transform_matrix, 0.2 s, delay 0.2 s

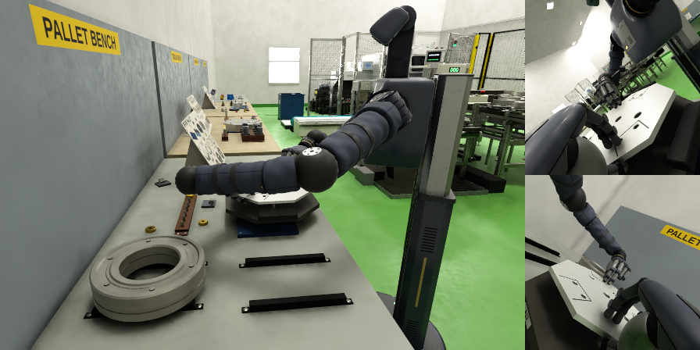R 361 139 106, 18 56 -81, 25 77 59, 22, tips 15 25 124, 23 62 124, 6 62 122, -10 43 56, -22 42 51. L 430 348 105, -17 -55 -82, 25 78 -58, 20, tips 15 -25 124, 22 -58 122, 6 -62 121, -10 -43 56, -22 -42 51. Base. Camera 81 1141 463, 34 -88 -32, -93 -35 0
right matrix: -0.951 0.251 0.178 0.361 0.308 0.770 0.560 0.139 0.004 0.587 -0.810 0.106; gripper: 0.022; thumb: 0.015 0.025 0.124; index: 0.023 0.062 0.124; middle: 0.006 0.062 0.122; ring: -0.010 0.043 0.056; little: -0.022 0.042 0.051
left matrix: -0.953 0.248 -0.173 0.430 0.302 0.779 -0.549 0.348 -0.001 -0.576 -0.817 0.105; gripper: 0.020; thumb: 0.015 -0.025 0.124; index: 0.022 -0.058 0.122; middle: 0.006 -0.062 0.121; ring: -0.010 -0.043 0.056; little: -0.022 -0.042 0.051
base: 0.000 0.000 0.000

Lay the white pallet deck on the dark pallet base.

right matrix: -0.954 0.246 0.171 0.363 0.300 0.782 0.547 0.140 0.000 0.573 -0.820 0.098; gripper: 0.007; thumb: 0.016 0.060 0.110; index: 0.022 0.056 0.122; middle: 0.006 0.061 0.123; little: -0.021 0.042 0.051
left matrix: -0.952 0.254 -0.171 0.430 0.306 0.783 -0.541 0.344 -0.004 -0.567 -0.823 0.098; gripper: 0.006; thumb: 0.019 -0.060 0.110; index: 0.022 -0.053 0.120; middle: 0.006 -0.054 0.119; little: -0.021 -0.041 0.052
